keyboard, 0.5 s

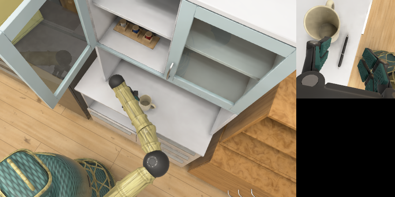R -29 1374 515, 35 92 -18, -46 0 -89, 72. Camera 1490, 5 93 37, 100 -5 0

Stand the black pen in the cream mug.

> a21 f70 w11 x34
